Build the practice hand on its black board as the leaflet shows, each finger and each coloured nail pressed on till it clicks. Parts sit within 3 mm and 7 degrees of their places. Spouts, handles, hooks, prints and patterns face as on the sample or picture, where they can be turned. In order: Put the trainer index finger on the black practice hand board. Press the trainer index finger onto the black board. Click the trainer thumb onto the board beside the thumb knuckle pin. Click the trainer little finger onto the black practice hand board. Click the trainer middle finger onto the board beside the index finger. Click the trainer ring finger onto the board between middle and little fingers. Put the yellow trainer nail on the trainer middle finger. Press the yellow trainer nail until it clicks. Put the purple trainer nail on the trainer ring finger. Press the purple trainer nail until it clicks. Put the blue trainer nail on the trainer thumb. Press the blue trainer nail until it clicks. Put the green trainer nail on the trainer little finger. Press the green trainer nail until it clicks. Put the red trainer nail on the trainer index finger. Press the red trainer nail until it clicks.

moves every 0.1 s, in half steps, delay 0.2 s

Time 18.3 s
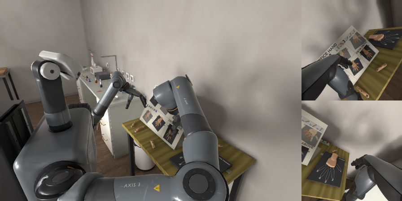C525 R536604395500600501596499527096t517487622i529606624m506607625r482607621e522572300 L475622489499600500404499472096t517513622i529394623m506393625r482393621e402644464

hold
R500496500 L500496500
R500488500e500488500 L500488500e500488500
R500478500e500478500 L500478500e499478498
R499468498e500468500 L499468498e499466498
R499460498e500460500 L499458498e501460502
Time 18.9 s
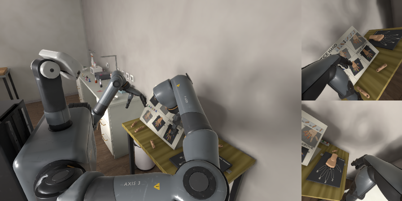C525 R536601395500600501596500527096t517487622i529606624m506607625r482607621e522569300 L475619489499600499404499472096t517513622i529394623m506393625r482393621e402642464

R499450498e498454501 L500448500e503454505
R500448500e498454501 L500448500e505452507
R500454500e500456500 L500456500e501458502
R500460500e500458500 L500460500e500460500
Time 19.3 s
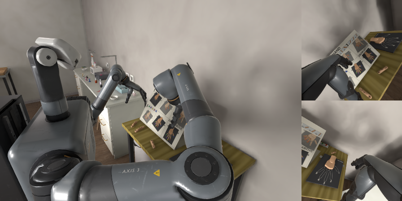C525 R536591395500600501596500527096t517487622i529606624m506607625r482607621e522560300 L475609489499600500404499472096t517513622i529394623m506393625r482393621e402632465

R500460500e500460500 L500460500e500460500
R500460500e500462500 L500460500e499460498
R500460500e500460500 L500460500e499460498
R500458500e500458500 L499458498e500460500
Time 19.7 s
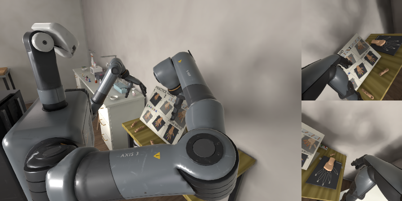C525 R536582395500600501596500527096t517487622i529606624m506607625r482607621e522551300 L475600489499600500404499472096t517513622i529394623m506393625r482393621e403623465

R500460500e500460500 L499460498e500460500
R500460500e500460500 L500460500e500460500
R499462498e500460500 L500462500e499462498
R499462498e500460500 L500462500e499460498
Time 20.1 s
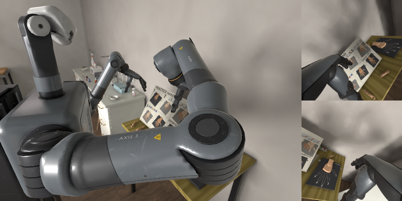C525 R536573395500600501596500527096t517487622i529606624m506607625r482607621e522542300 L475591489499600500404499472096t517513622i529394623m506393625r482393621e403614465

R500458500e500460500 L500458500e500458500
R500460500e500460500 L500460500e499460498
R500458500e500458500 L500458500e500460500
R500458500e500458500 L499458498e500460500
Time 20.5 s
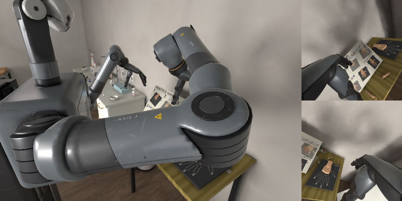C525 R536564395500600501596500527096t517487622i529606624m506607625r482607621e522533300 L475582489499600500404499472096t517513622i529394623m506393625r482393621e402605465

R500460500e500460500 L500460500e500460500
R500464500e500462500 L500464500e498462497
R500472500e502464499 L500472500e494464492
R499482498e502476499 L500482500e494476492
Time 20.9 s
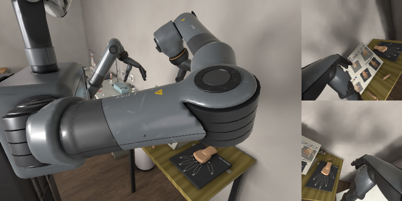C525 R536555395500600501596500527096t517487622i529606624m506607625r482607621e522524300 L475574489499600499404499472096t517513622i529394623m506393625r482393621e402596465

R499492498 L499492498
hold
hold
hold
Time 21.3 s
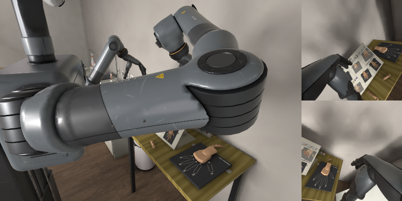C525 R536553395500600501596500527096t517487622i529606624m506607625r482607621e522521300 L474572489499600499404499472096t517513622i529394623m506393625r482393621e401594464

hold
L500498500 B500500501
B500500511
B500500529
R500500503 L497500502 B500500547
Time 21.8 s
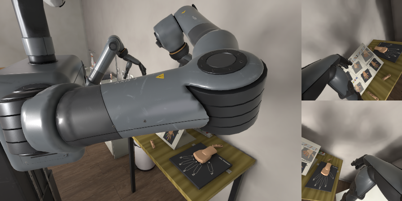C525 R536553395500600501596500527096t517487622i529606624m506607625r482607621e523521301 L474571489499600500404499472096t517513622i529394623m506393625r482393621e401593464

B500500554
B500500548
R496498502 B500500533
B500500513
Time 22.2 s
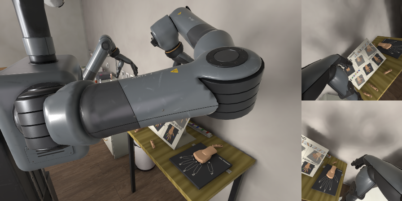C525 R530553411500600501592500540096t517487622i529606623m506607625r482607621e529521317 L456571496499600499409499459096t517513622i529394623m506393625r482393621e385593460

R506500490 L507496492 B502500504
B506500508
B510500519
B514500531
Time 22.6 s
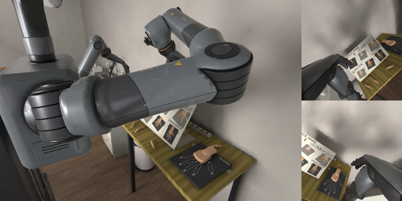C525 R527553416500600501590499544096t517487622i529606624m506607625r482607621e532521321 L450571497500600499411499455096t517513622i529394623m506393625r482393621e383593460

L497504508 B518501540
R497500508 L496502506 B522501547
B525501552
B528501557
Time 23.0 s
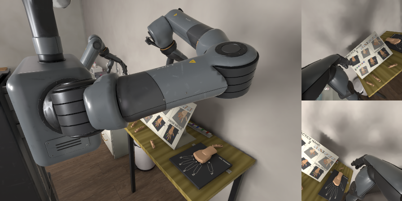C525 R527553430500600501585499553096t517487622i529606623m506607625r482607621e541521338 L441571503499600499415499447096t517513622i529394623m506393625r482393621e378593459

B531502564
R500500502 B533502569
L497502505 B535502573
B537503576
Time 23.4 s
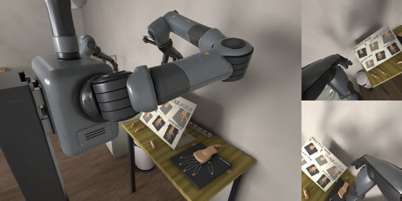C525 R522553455500600501574499567096t517487622i529606623m506607625r482607621e553521369 L425571512499600499426499432096t517513622i529394623m506393625r482393621e370593457

B538503580
R498500500 B539503581
B539503581
B540504583
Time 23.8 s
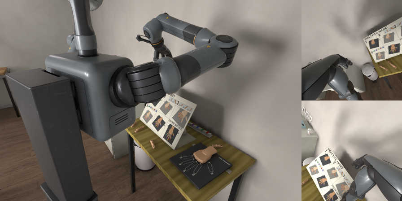C525 R509553486500600501557500582096t517487622i529606623m506607625r482607621e560521410 L402571519500600499444499417096t517513622i529394623m506393625r482393621e361593452

L498500500 B539504582
B538503578
B537503574
B536503573
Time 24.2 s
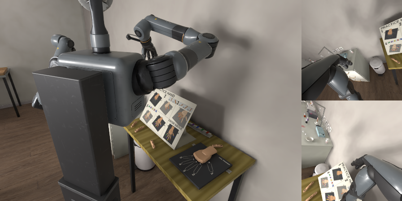C525 R488553515500600500534500594096t517487622i529606623m506607625r482607621e556521454 L376571519500600499467499406096t517513622i529394623m506393625r482393621e353594444

B534503570
B532503564
B529502558
B526502552
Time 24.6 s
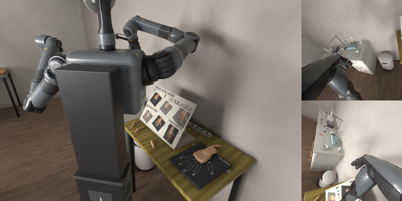C525 R464553535499600500512500599096t517487622i529606623m506607625r482607621e544521490 L354571515500600499489499401096t517513622i529394623m506393625r482393621e348594437

R502498497 B523502546
L502498497 B520502540
L503498500 B516501531
B511501524
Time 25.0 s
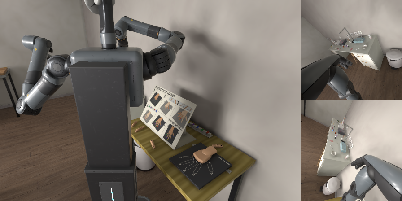C525 R444553547500600500497500600096t517487622i529606624m506607625r482607621e532521513 L339571509500600499504499400096t517513622i529394623m506393625r482393621e346594431

B507501517
R506498497 L503498497 B504501511
hold
hold
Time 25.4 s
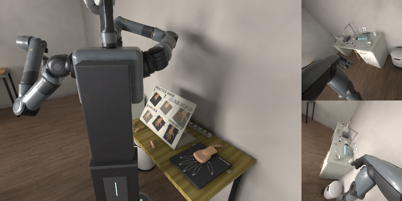C525 R436553550500600500490500600096t517487622i529606623m506607625r482607621e528521520 L333571506500600499511499401096t517513622i529394623m506393625r482393621e345593430

hold
hold
hold
B500500500 E498500
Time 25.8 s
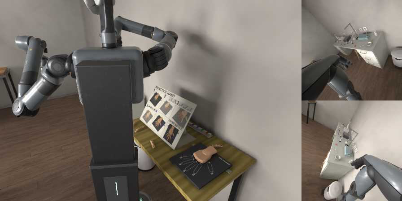C525 R437553550499600500490500600096t517487622i529606624m506607625r482607621e528521520 L333571506500600499511499401096t517513622i529394623m506393625r482393621e345593430

E487501
E466502
E439504
E411505
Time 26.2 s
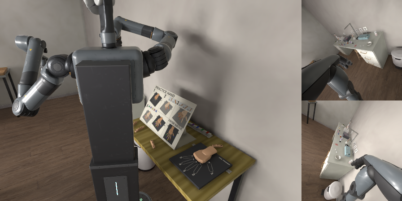C525 R436553550499600500490500600096t517487622i529606623m506607625r482607621e528521520 L333571506500600499511499401096t517513622i529394623m506393625r482393621e345593430

E386507
E364508
E346510
E334511
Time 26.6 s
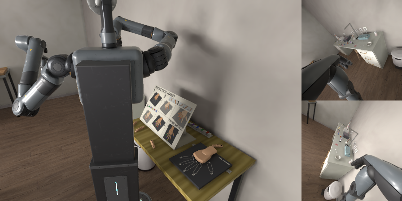C525 R436553550499600500490500600096t517487622i529606623m506607625r482607621e528521520 L333571506500600499511499401096t517513622i529394623m506393625r482393621e345593430

E328511
E328511
E334510
E345509
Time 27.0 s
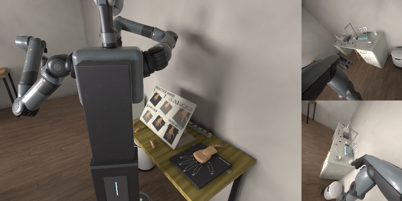C525 R437553550499600500490500600096t517487622i529606623m506607625r482607621e528521520 L333571506500600499511499401096t517513622i529394623m506393625r482393621e345593430

E362508
E384507
E410506
E439504
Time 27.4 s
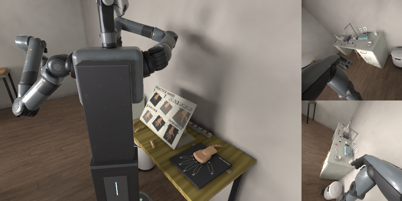C525 R436553550499600500490500600096t517487622i529606623m506607625r482607621e528521520 L333571506500600499511499401096t517513622i529394623m506393625r482393621e345593430

hold
hold
hold
hold
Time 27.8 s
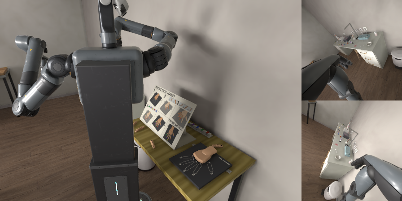C525 R436553550499600500490500600096t517487622i529606623m506607625r482607621e528521520 L333571506500600499511499401096t517513622i529394623m506393625r482393621e345593430

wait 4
Rr500495501
Rr502473499
Rr505441478
Rr504441453
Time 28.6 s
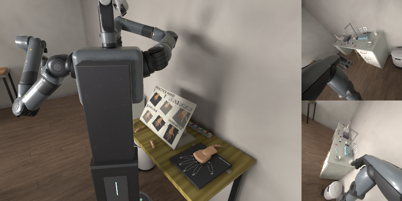C525 R436553550499600500490500600096t517487622i529606623m506607625r482604622e528521520 L333571506500600499511499401096t517513622i529394623m506393625r482393621e345593430

Rr502463448
hold
Rr500501489
Rr500500496
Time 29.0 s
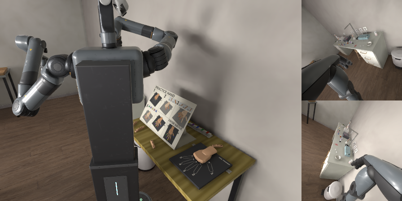C525 R436553550499600500490500600096t517487622i529606623m506607625r487540574e528521520 L333571506500600499511499401096t517513622i529394623m506393625r482393621e345593430

Rt500504501i500496501m500496500
R500498500t500510502i499491501m500490500
R500496500t500511502i499489501m500488500
Rt500511501i499488500m500488500
Rt500511500i499488500m500488500
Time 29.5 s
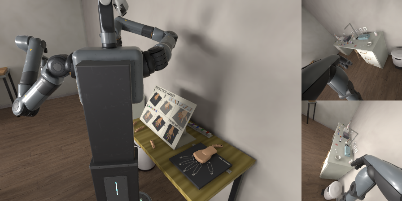C525 R436553550499600500490500600090t517493623i528599625m506601625r487540567e528521520 L333571506500600499511499401096t517513622i529394623m506393625r482393621e345593430

Rt500509500i499489500m500488500
Rt500510500i499488500m500488500
Rt500511500i499488500m500488500
Rt500510500i499488500m500488500
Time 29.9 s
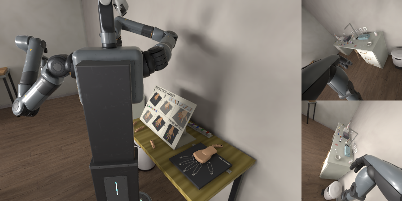C525 R436553550499600500490500600063t517506624i527585625m506586625r487540566e527521520 L333571506500600499511499401096t517513622i529394623m506393625r482393621e345593430

Rt500509500i500495500m500495500
Rt500508500i500496500m500495500
Rt500506499i500495499m500496499
R501508496498500501500t500501500i500499500m500498500
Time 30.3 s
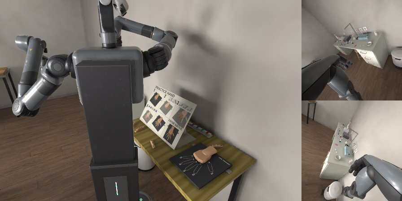C525 R436553550499600500490500600040t517517624i526573625m506574625r487540566e527521520 L333571506500600499511499401096t517513622i529394623m506393625r482393621e345593430

R501524488490502506500t500504499i500498500m500498500e509506498
R502542480481504509500t500501500i500502500m500501500e513508498
R501560469471506513500i500501500e518514497
R502576457462510516500e522520496
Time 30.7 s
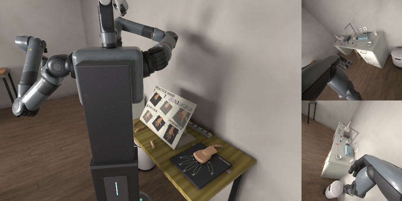C525 R436556548497600495491504599033t517522624i526570625m506571624r487540566e529522520 L333571506500600499511499401096t517513622i529394623m506393625r482393621e345593430

R504586443453516520500e529524494
R506588429444524521500e534526491
R507588419433534525500e541532487
R507582410424546526500e547534482
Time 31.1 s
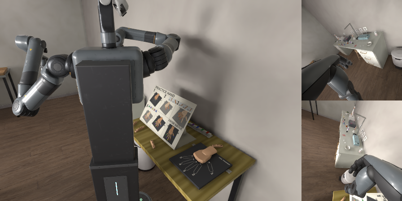C525 R436573537482593466498534594033t517522624i526572625m506572624r487540566e535527519 L333571506500600499511499401096t517513622i529394623m506393625r482393621e345593430

R507572410416558524500e548532478
R505562416409570520500e549534474
R505552431402584514500e552532469
R506548450398596508500e554532463 Le500502500
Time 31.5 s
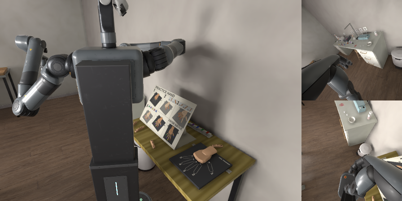C525 R436589517448556435516581557033t517522624i526572625m506572624r487540566e545534514 L333571506500600499511499401096t517513622i529394623m506393625r482393621e345593430

R512550474394604499500e555532461
R524560496393610490500e552530457
R540578511391614480500e551522452
R560598515392614471500e548522449
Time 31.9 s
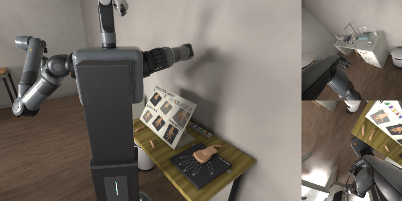C525 R436599509406511467523592468033t517522624i526572625m506572624r487540566e556541506 L333571506500600499511499401096t517513622i529394623m506393625r482393621e345593430

R581616508393612465500e544518448
R600630493397608460500e540512449
R615634470402602456500e535508450
R622628443407594453500e533500451
